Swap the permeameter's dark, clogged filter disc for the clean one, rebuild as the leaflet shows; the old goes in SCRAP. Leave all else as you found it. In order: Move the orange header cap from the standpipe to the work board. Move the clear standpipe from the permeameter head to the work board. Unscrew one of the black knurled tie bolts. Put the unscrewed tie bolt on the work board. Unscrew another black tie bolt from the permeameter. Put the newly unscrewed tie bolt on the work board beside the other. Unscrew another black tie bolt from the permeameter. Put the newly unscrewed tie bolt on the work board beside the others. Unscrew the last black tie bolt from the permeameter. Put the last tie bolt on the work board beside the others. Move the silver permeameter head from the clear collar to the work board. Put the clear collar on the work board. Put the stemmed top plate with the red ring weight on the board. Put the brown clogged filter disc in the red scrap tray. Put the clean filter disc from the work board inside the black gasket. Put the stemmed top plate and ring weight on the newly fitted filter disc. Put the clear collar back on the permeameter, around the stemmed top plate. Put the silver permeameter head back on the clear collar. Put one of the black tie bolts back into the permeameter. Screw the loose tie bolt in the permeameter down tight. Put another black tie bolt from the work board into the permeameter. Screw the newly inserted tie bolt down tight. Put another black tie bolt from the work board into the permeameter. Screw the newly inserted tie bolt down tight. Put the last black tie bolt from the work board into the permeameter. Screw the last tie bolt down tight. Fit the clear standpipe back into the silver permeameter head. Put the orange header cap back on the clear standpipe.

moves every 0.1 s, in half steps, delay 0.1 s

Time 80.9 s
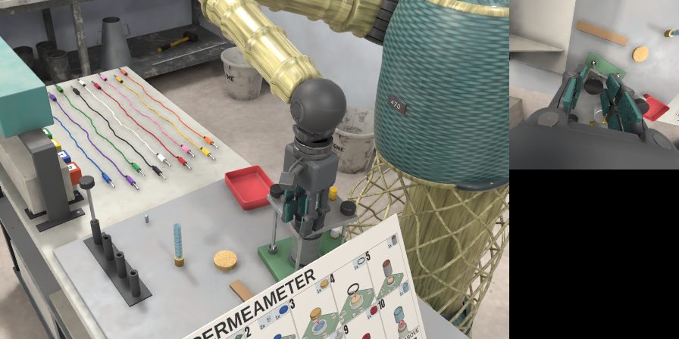C536 R527658428500600500447500585036e478578536

R500500498498602500500e513468498
R500500500498602500500e514466500
R500498502500604500500e516464499
R500498500500606500500e519462497
R500498498498606502500e521460496
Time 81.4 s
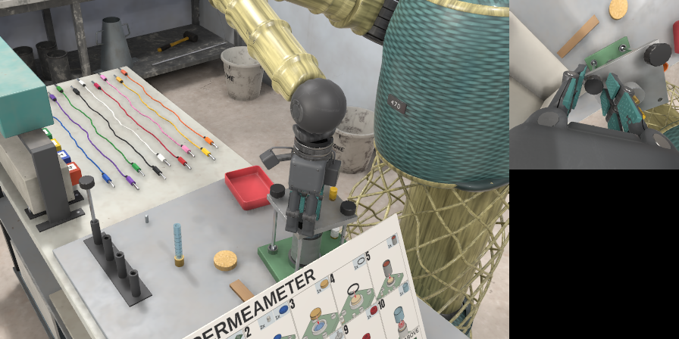C536 R527657428500600500542500591036e482569535

R500500500500606500500
R500500500500606500500e527456495
R500498500498606500500e527456495
R500498500498608500500e529454495
R500498500500608500500e534452492
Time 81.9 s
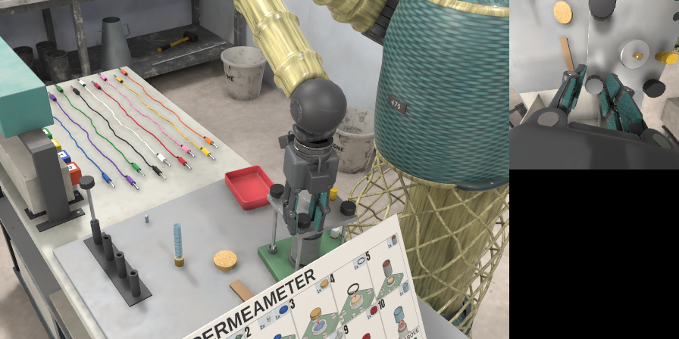C536 R527657428500600500599500512036e489557534

R502500500500606500500e541452489
R502500498498608502500e544450489
R500498500498610502500
R500498500500614500500e553446485
R500498500500616500500
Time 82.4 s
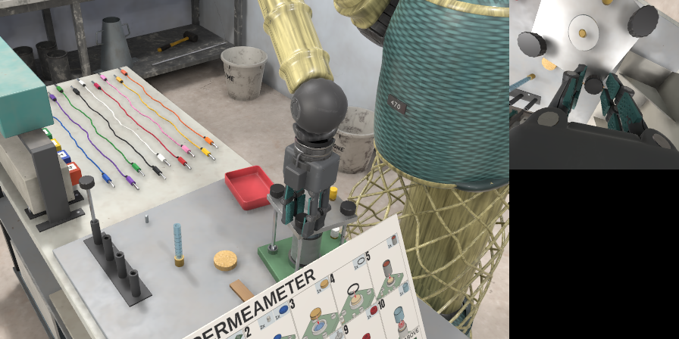C536 R527657428500600500561500421036e500543531

R500500500500616500500e564448481
R502498500498618500500e566450481
R500498500498618500500
R500500500500616500500e580454473
R502500498500616502500e582460472
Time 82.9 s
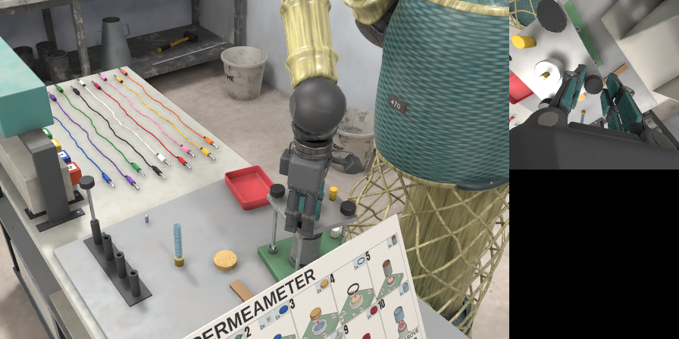C536 R527657428500600500455500411036e519529525

R500500500500606502484
R500498502500528500500
R500498500500436500500e448522519
R500498500500390498500
R500498500500380498500e409548531
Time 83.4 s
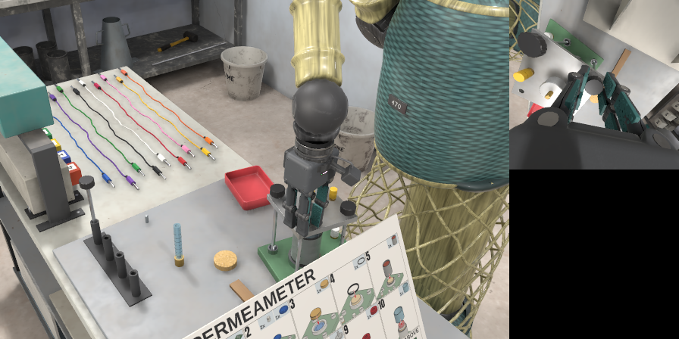C536 R527658428499600500437500423027e528524522

R500498500500378500500e409554531
R500498500500380498500
R500498498502380498500e423558523
R500498498502382498500
R500498498502384498500e436560517
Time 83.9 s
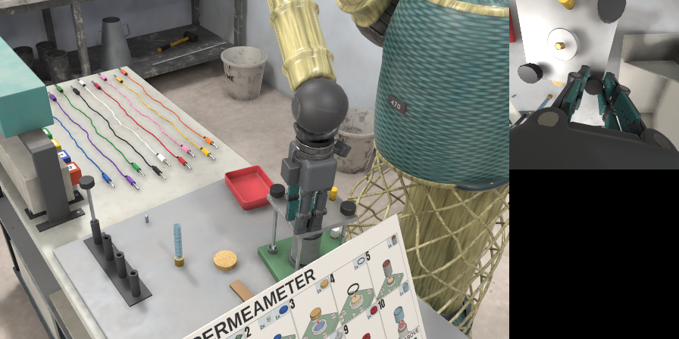C536 R527658428499600500543500410026e506538529

R500498498502386500500e441562514
R500498498502388500500
R500498498502390500500e458554509
R500498498502392500500
R500498498502392500500e464552506
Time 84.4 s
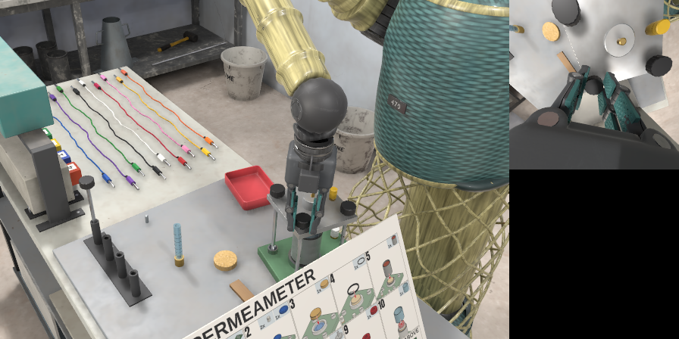C536 R527657428500600500600500493026e492553533

R500498498502392500500
R500498498500392500500e473546503
R500498498500392500500e473548505
R500498498500394498500
R500498498502396498500e479540502
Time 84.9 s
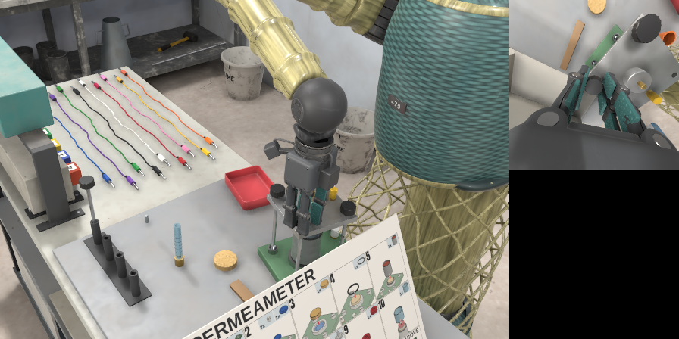C536 R527657428500600500558500582026e484565535

R502498498502398500500e482540501
R502498498502398500500e484538501
R502498498502398498500e484540501
R502498500502398498500
R502498500502396498500e488534500
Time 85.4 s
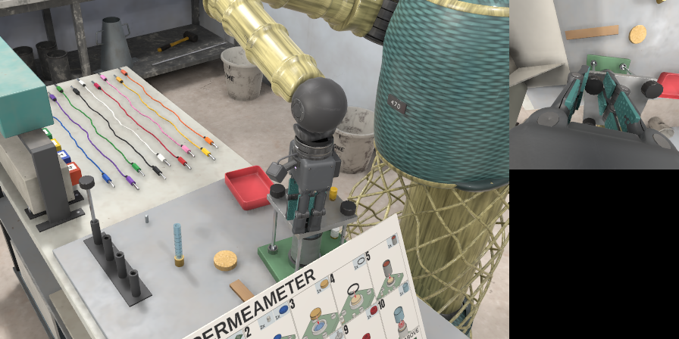C536 R527657428500600500465500594026e479576536

R502498500502396500500e488538498
R502498500502398500500
R502498500502398500500e492528497
R502498500504400501500e493530495
R502498500502428500500
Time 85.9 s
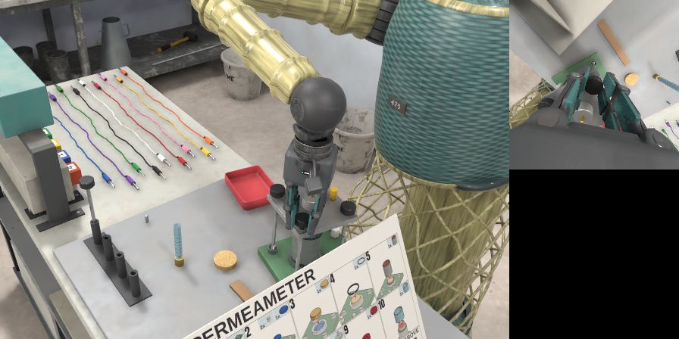C536 R527657428500600499403500524026e476584536

R502498500502470500500
hold
hold
R500498500500544500510e502492500
R500498500500588502500
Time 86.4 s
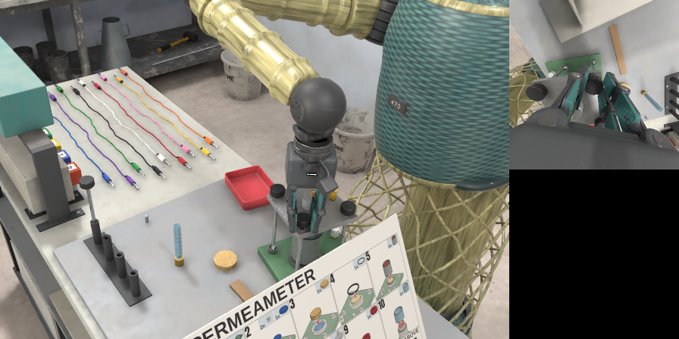C536 R527657428500600500400500505026e475587536

R500500500500604502500e511468498
R502500500500606500500e508476499
R500500500498606500500
R498498500498604500500e512466500
R502498500500604500500e510472500
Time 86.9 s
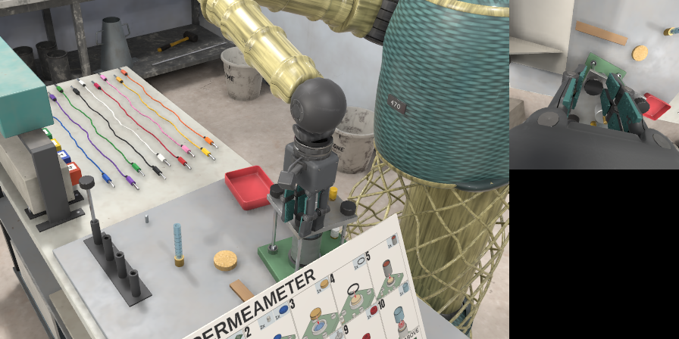C536 R527657428500600500450500586037e478579536

R502500500500604500500e513470498
R500500500498604500500e514466498
R500500500498604500500e516462499
R500498500500604500500e519462497
R500498500500604500500e521462496
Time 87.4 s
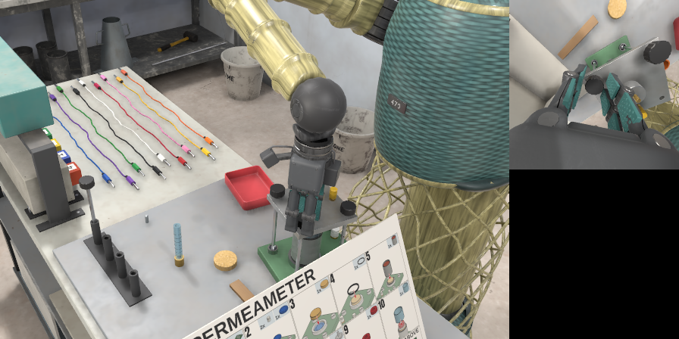C536 R527657428500600500545500589037e482570535

R500500500498604500500e523460496
R500500500498604502500e523458498
R502498500500606500500
R502498498500608500500e532454491
R500498498500608500500
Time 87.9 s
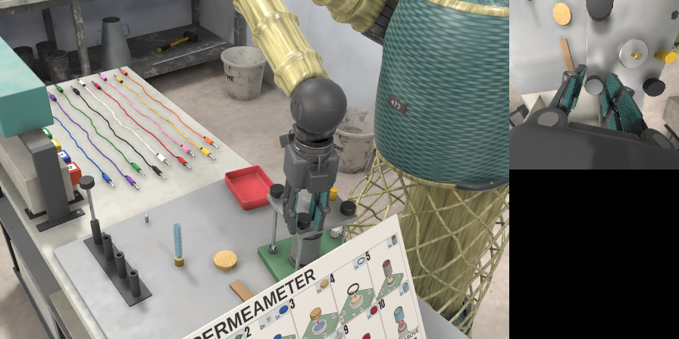C536 R527657428500600500599500510037e488558534

R500500500498610500500e536452492
R500498502498610500500
R500500502500610500500e545450487
R500498500500574500484
R500498498500488500500e493508503
